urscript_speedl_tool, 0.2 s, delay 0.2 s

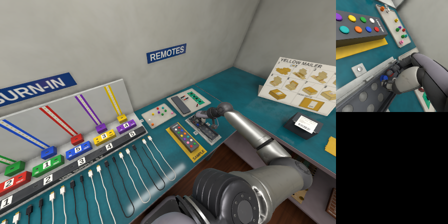R 186 556 424, 0 100 0, -79 0 61, 6, tips 13 26 104, 13 52 106, 5 37 58, -8 35 51. Base. Head -36 47. Camera 591, 0 73 68, 100 0 0

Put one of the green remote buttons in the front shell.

speedl(in_tool([0.043, 0.182, -0.043, 0.00, 0.01, 0.44]), a=5)
rq_move(234)
set_thumb([0.000, 0.000, 0.000])
set_index([0.000, 0.000, 0.000])
set_middle([0.000, 0.000, 0.005])
set_ring([0.000, 0.000, 0.006])
set_base([0.000, 0.000, 0.00])
set_head([0.00, 0.00])
